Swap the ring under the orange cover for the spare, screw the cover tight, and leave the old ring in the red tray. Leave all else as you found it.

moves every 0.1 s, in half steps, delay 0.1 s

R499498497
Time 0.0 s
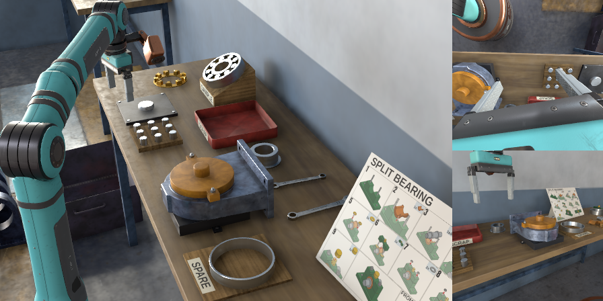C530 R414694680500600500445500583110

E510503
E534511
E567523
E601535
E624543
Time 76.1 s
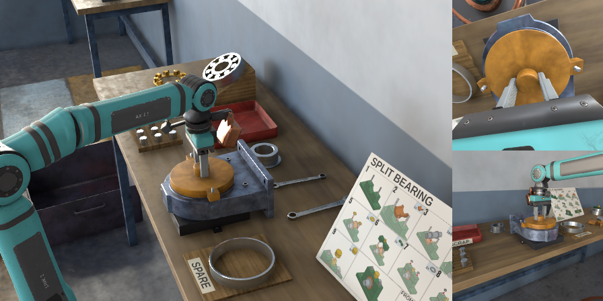C530 R472728624499600500468500595043

R497400503
R487410538
R476430576
R465460615
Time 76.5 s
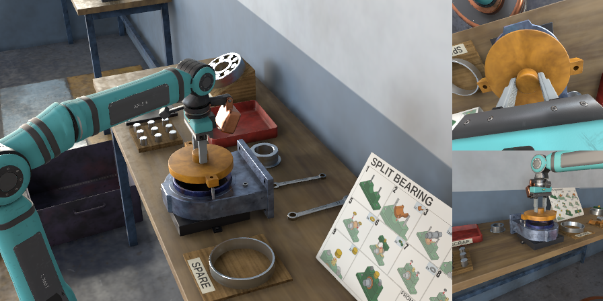C530 R471715627500600500468500595043

R459476634
R456484643
R453486645
R453488647
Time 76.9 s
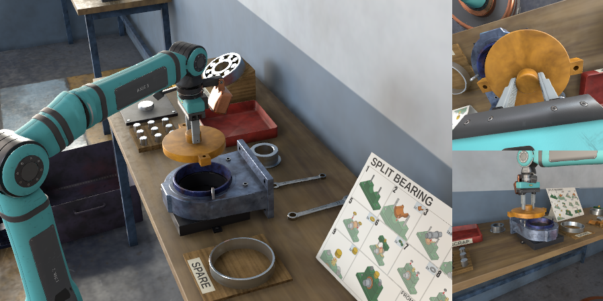C530 R465712648500600500468500595043

R453490645
R453496645
R456506637
R464534612
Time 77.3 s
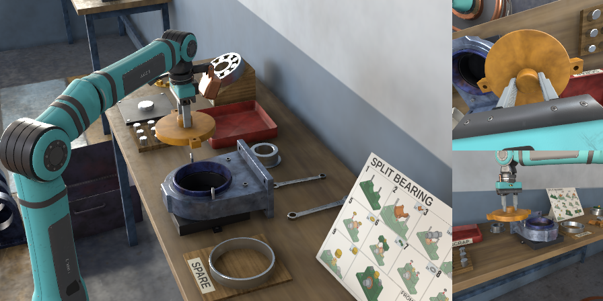C530 R459713669500600500468500595043

R475564580
R485588544
R492602516
R495606502
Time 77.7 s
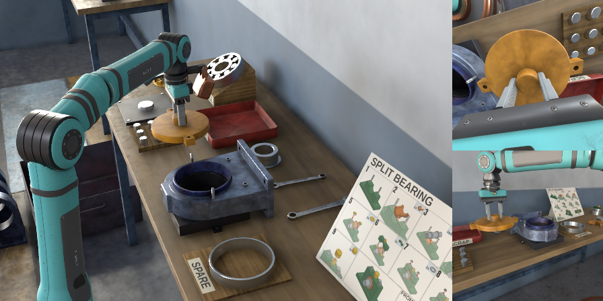C530 R454723685500600500468500595043

R499606497
R499596496
R499578496
R499554496
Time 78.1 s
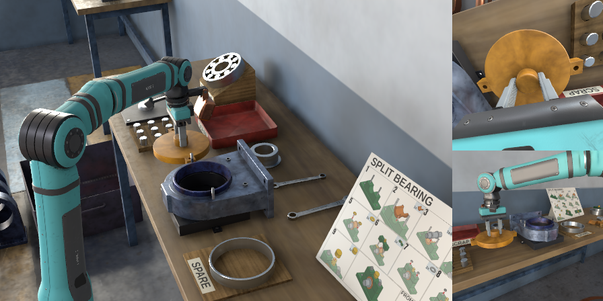C530 R454742686500600500468500595043

R499532496
R499518496
R501510496
hold
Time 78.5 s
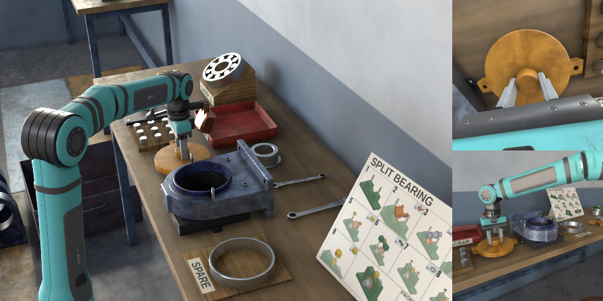C530 R454751686500600500468500595043

R499496497
R499492497
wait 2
R499502497500500500523
hold
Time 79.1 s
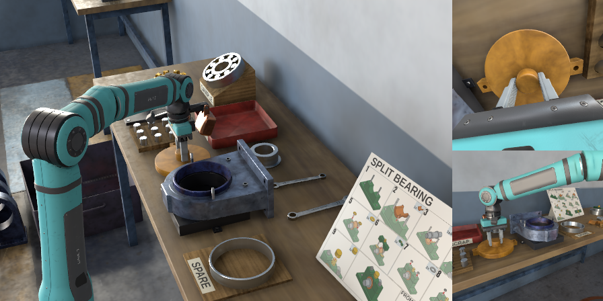C530 R454752686500600500468500595043

hold
hold
R501490498
R501470498
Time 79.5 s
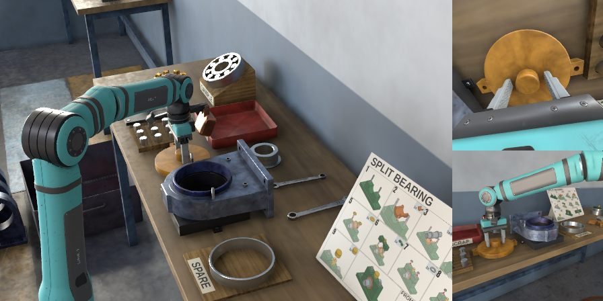C530 R454753686500600500468500595066

R501436498
R499402497
R500376487501506498500
R500364468500518500500
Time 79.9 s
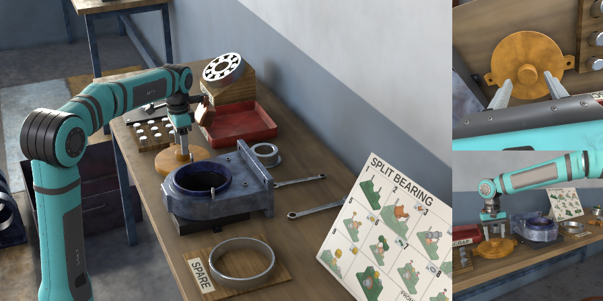C530 R454740685500600500468500595066

R500378437500540500460
R499408399500566500500
R499442370500586500500
R498472352500598500500
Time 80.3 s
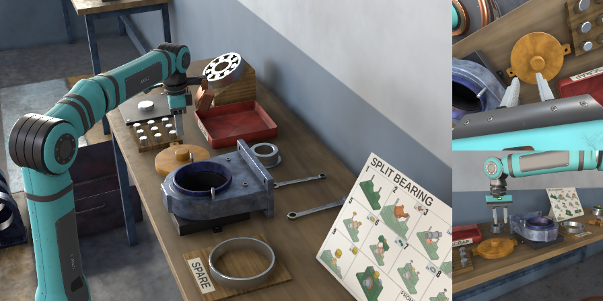C530 R454725675500600500491500600026

R499488344500602500500
R499496343500604500500
R500498340500604500500
R500500341498604501500
